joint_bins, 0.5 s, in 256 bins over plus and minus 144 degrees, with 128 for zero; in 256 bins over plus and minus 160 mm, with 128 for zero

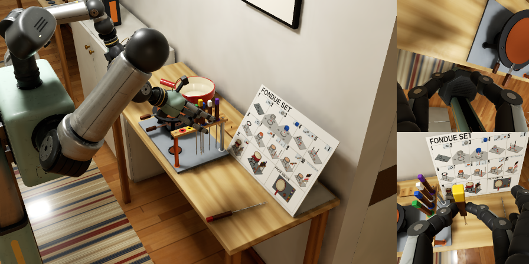R joints 144 16 -120 139 -72 -22 -57, 526 -121 320, 82 -4 -57, -6 -100 -3, 8, tips 0 -15 145, 23 77 145, 0 11 147, -23 81 144. L joints 138 82 -130 107 -76 15 -137, 488 425 201, 24 -24 -94, 25 -92 30, 21, tips 0 20 145, 23 -103 129, 0 -19 147, -23 -102 129. Torso joints 721. Base. Camera -68 -1207 1135, 39 71 -59, 87 -49 -1

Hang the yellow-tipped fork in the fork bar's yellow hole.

131 116 134 113 128 139 124 0 128 124 130 128 134 126 128 134 131 128 131 126 128 128 128 128 128 128 128 43 128 128 128 128 128 128 128 128 128 128 128 128 128 128 128 128
